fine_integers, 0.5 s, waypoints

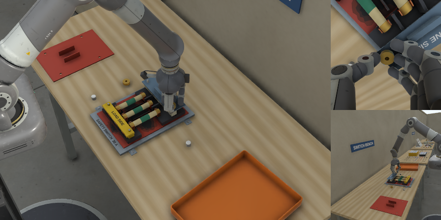R 607 7 954, 0 0 -100, 56 83 0, 24, tips 0 -22 175, 30 16 176, 0 25 179, -30 16 176. Base. Camera 136 -1093 2293, 25 61 -75, 91 -42 -4
60706,663,95380,9183,30039,-15,2416,0,-2220,17526,3034,1614,17633,0,2526,17852,-3034,1593,17632,0,0,0

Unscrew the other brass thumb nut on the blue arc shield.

60878,723,95411,-8671,30176,-49,922,0,-1515,17313,3034,1604,17638,0,1548,17566,-3034,1580,17637,0,0,-2
